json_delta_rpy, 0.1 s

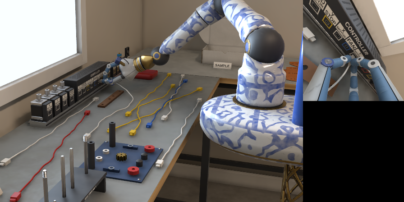R 679 -293 59, 90 0 -44, 19 -90 39, 4, tips 0 -15 145, 0 0 139, -12 8 145. Base. Camera 22 1336 527, 26 -92 -31, -96 -28 2

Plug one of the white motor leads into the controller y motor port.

{"arm": {"position": {"x": -0.3, "y": -0.5, "z": -1.4}, "rotation": {"roll": 1.6, "pitch": -1.6, "yaw": 0.0}, "grip": 0.00}}
